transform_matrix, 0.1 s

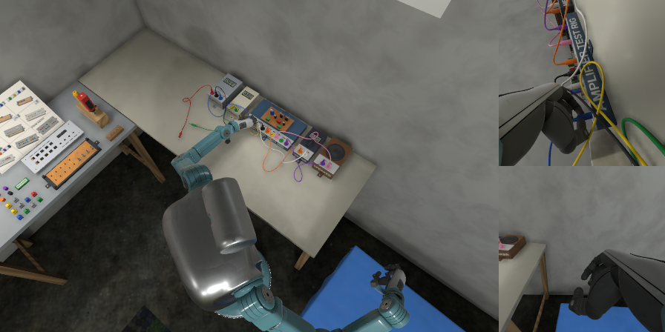R 520 -351 261, -1 51 -86, 100 2 0, 9, tips 17 30 107, 18 64 108, 6 43 74. L 452 642 51, 51 71 -48, -85 49 -17, 0, tips 13 -38 106, 18 -57 109, 6 -45 63. Base. Camera 36 -300 1527, 17 41 -90, 89 -45 -3
right matrix: -0.020 1.000 -0.009 0.520 0.862 0.022 0.506 -0.351 0.506 0.002 -0.863 0.261; gripper: 0.009; thumb: 0.017 0.030 0.107; index: 0.018 0.064 0.108; middle: 0.006 0.043 0.074
left matrix: -0.116 -0.853 0.509 0.452 -0.496 0.494 0.714 0.642 -0.860 -0.170 -0.481 0.051; gripper: 0.000; thumb: 0.013 -0.038 0.106; index: 0.018 -0.057 0.109; middle: 0.006 -0.045 0.063
base: 0.000 0.000 0.000

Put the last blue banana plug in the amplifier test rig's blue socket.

right matrix: -0.020 1.000 -0.010 0.521 0.864 0.022 0.504 -0.349 0.504 0.001 -0.864 0.261
left matrix: -0.135 -0.854 0.502 0.449 -0.505 0.495 0.707 0.640 -0.852 -0.158 -0.498 0.037; thumb: 0.022 -0.064 0.085; index: 0.025 -0.030 0.086
